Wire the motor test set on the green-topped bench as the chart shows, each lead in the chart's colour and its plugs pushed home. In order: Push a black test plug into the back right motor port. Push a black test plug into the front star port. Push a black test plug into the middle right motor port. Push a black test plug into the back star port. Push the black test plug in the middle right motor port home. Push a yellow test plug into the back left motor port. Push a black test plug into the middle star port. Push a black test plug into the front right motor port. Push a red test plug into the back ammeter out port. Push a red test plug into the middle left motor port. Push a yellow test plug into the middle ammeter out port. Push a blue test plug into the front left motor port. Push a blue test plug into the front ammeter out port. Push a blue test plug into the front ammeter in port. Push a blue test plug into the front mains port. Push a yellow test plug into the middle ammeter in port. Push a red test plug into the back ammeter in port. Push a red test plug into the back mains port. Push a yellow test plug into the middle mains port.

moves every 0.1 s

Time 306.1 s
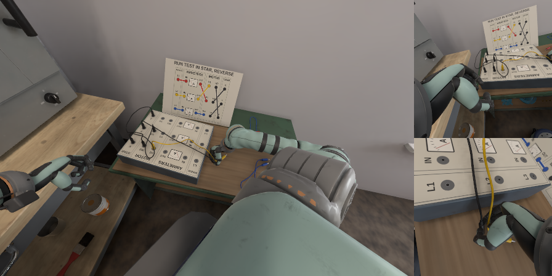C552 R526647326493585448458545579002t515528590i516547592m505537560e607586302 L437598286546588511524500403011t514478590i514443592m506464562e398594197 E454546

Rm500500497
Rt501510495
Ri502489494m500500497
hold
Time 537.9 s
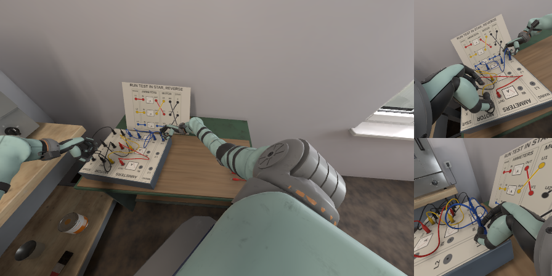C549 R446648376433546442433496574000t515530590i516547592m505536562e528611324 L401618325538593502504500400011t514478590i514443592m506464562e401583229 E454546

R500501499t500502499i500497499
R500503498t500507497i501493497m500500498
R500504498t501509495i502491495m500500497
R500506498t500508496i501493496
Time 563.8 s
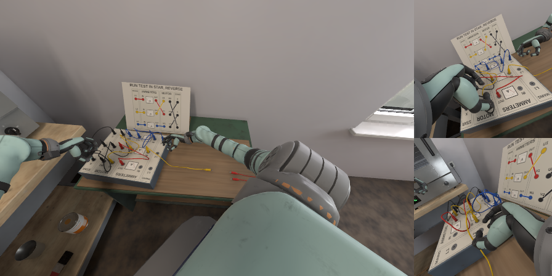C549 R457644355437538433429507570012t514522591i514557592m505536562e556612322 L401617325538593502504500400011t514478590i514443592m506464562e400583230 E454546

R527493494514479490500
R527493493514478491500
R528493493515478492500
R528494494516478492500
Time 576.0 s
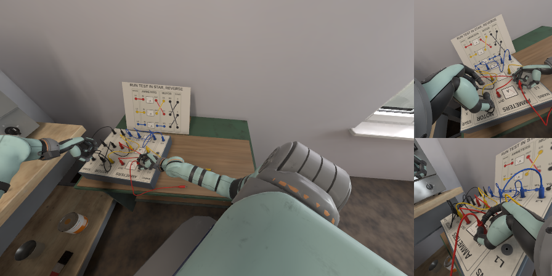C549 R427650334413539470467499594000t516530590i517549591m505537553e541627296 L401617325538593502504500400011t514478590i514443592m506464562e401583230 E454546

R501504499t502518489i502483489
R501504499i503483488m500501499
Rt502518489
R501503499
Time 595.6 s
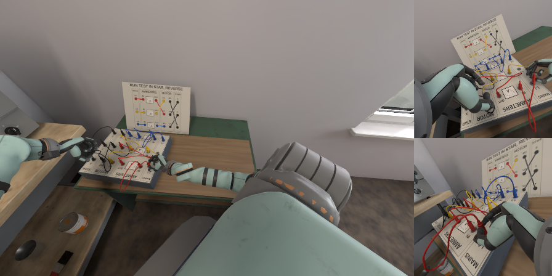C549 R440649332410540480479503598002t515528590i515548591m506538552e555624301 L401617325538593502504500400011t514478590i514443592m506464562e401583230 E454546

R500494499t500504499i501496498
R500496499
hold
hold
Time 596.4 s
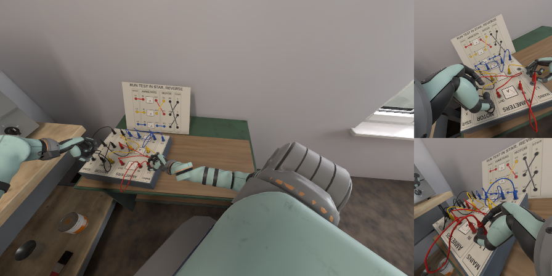C549 R440647332410539480479502598002t515528590i516548591m506538552e556624301 L401617325538593502504500400011t514478590i514443592m506464562e401583230 E454546

R500500500501500507500
R501503500501500505500
R501504499
R500504499
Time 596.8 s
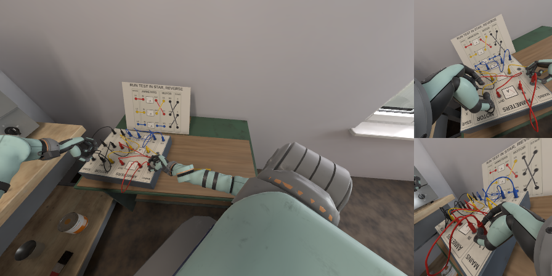C549 R440649332408533480479501598002t515528590i516548591m506538552e555626297 L401617325538593502504500400011t514478590i514443592m506464562e401583230 E454546

R500503499
hold
hold
hold
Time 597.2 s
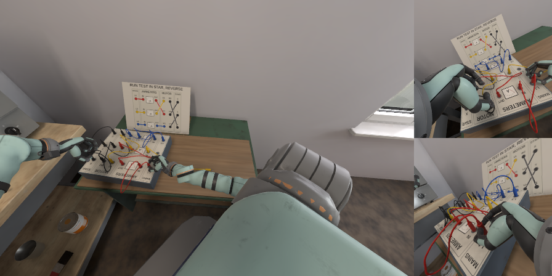C549 R440650332408533480479501598002t515528590i516548591m506538552e554626296 L401617325538593502504500400011t514478590i514443592m506464562e401583230 E454546

R501501499t501506497i501494497m500500501
R501503499t501508496i501493496
R501503499t501509496i501492495
R501504499t501511495i502490494
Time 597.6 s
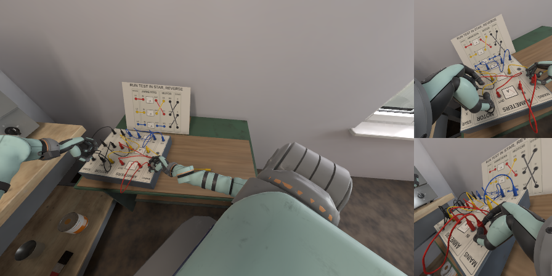C549 R440651332408533480479500598002t516529590i515548591m506538553e554626295 L401617325538593502504500400011t514478590i514443592m506464562e401583230 E454546

R500505499t501512494i503488492m500500499
R500503499t501514493i502486491
Rt500515492i501485490
Rt501517490i503483488
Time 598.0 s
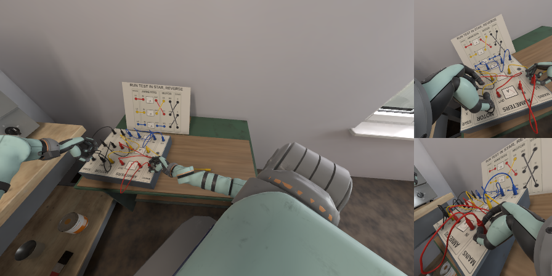C549 R440652332408533480479500598001t517529590i516548591m506538552e554627295 L401617325538593502504500400011t514478590i514443592m506464562e401583230 E454546

hold
hold
R500499499t501516491
hold
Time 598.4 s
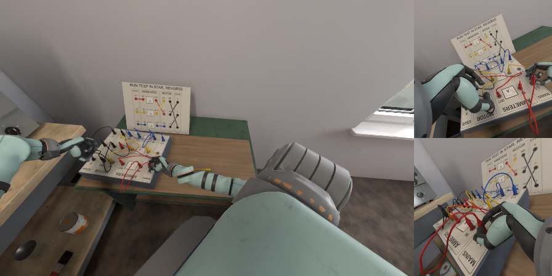C549 R440652332408533480479500598001t517530590i516548591m506538552e554627295 L401617325538593502504500400011t514478590i514443592m506464562e401583230 E454546

R501499499
R501499499
R500498499
hold
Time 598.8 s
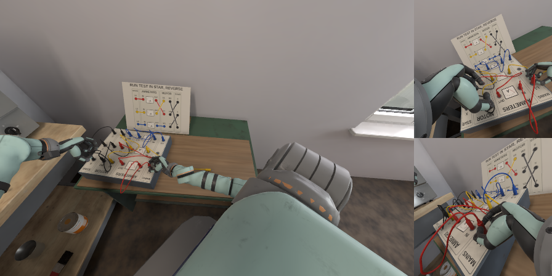C549 R440652332408533480479500598001t516530590i516548591m506538552e554627295 L401617325538593502504500400011t514478590i514443592m506464562e401583230 E454546

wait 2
R501499499t500512494i502488492
R501500499t500504498i500496498
Rt500499500i500501500
R501501499t500498500i500501500
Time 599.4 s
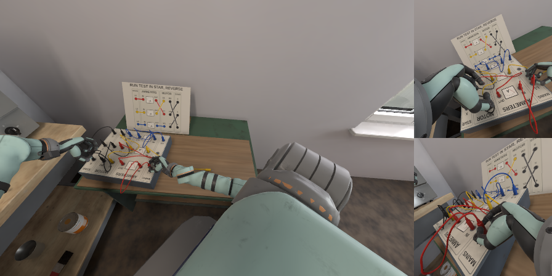C549 R440652332408533480479500598002t516529590i515549592m506538552e554627295 L401617325538593502504500400011t514478590i514443592m506464562e401583230 E454546

Rt500498500i500502500
Rt500498500i500502500
Rt500497500i500502500
hold
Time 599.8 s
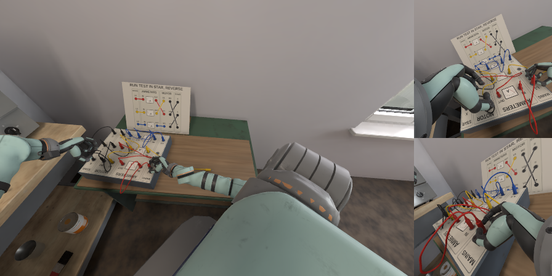C549 R440652332408533480479501598006t516526590i516551592m506538552e554627294 L401617325538593502504500400011t514478590i514443592m506464562e401583230 E454546

Rt500499500i500502500m500499502
R501498499t499500501m500499506
R501497499i499501500m500498506
R500494499m500499506
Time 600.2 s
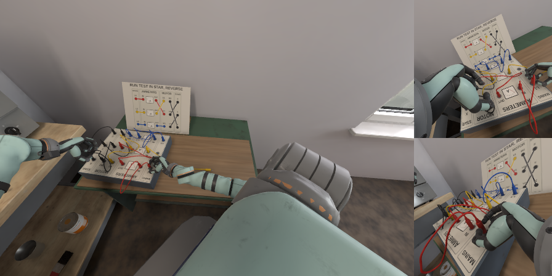C549 R440652332408533480479501598007t516525590i515553592m506537557e554627294 L401617325538593502504500400011t514478590i514443592m506464562e401583230 E454546

R500491499t499500500m500500504
R500490499m500501503
R500490499
R501492499
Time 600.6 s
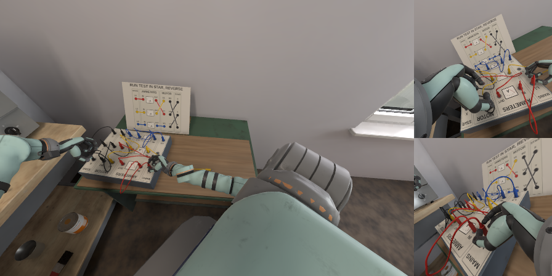C549 R440649332408533480479501598007t515525590i515553592m506537561e555626296 L401617325538593502504500400011t514478590i514443592m506464562e401583230 E454546

R501494499m500500501
R500496499
hold
hold
Ri500499500
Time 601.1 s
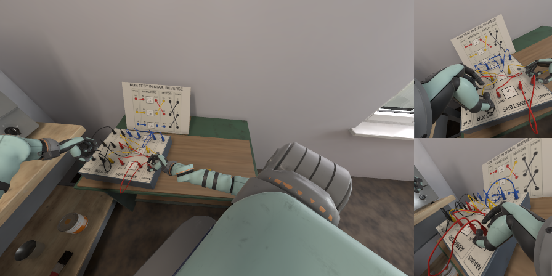C549 R440647332408533480479501598007t515525590i515553592m506537562e555626297 L401617325538593502504500400011t514478590i514443592m506464562e401583230 E454546

R500499500t500505500i501495500
hold
R500499500
Rt500502500i500498500
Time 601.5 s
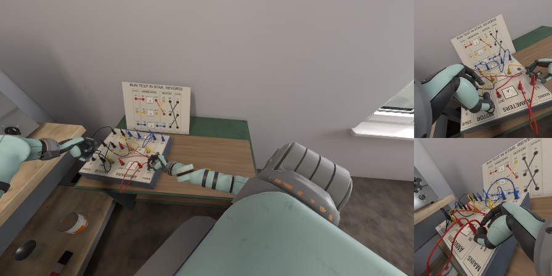C549 R440648332408533480479501598000t515530590i516548592m506537562e555626297 L401617325538593502504500400011t514478590i514443592m506464562e401583230 E454546

R500499499t500502500
R500500499t500502498i501495498m500500499
R500501499t501507496i502491495m500500497
R500502499t501509495i502490494
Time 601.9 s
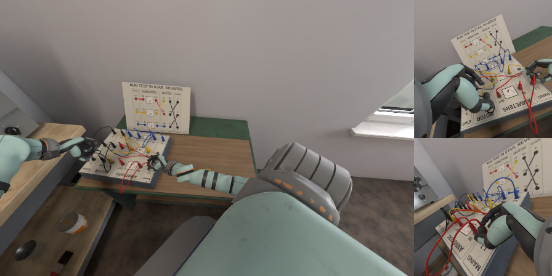C549 R439648332408533480479501598000t516531589i517545591m506537560e554626296 L401617325538593502504500400011t514478590i514443592m506464562e401583230 E454546

R500503499t500508496i501491495m500500497
R500504499t500506497i501493496m500500497
R500506500t500505498i501494497
R500507500i499495498m500500497
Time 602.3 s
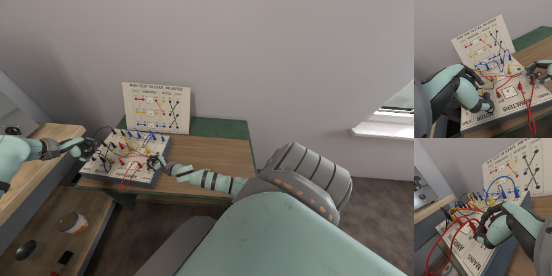C549 R439649332408533480479500598000t517532589i518545590m506537557e553626296 L401617325538593502504500400011t514478590i514443592m506464562e400583230 E454546

R500507500t498504499
R500509500m500500498
Rt499504499m500500498
R501510499m500500498
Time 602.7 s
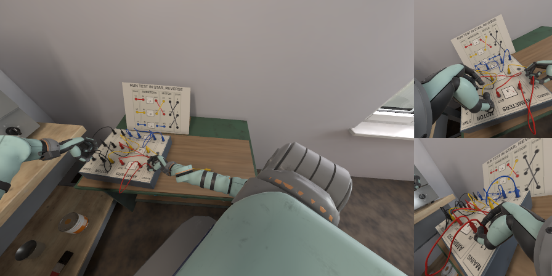C549 R438650333408533480479500598000t516530589i516545590m506537554e552627297 L401617325538593502504500400011t514478590i514443592m506464562e400583231 E454546

Rt500506498m500501498
Ri501495499
hold
hold
R500499500500500500500
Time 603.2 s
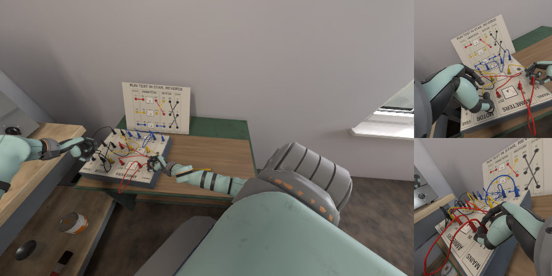C549 R438650333408533480479500598000t516530590i517545590m506538553e552627296 L401617325538593502504500400011t514478590i514443592m506464562e400583231 E454546

hold
hold
hold
hold
R500498499
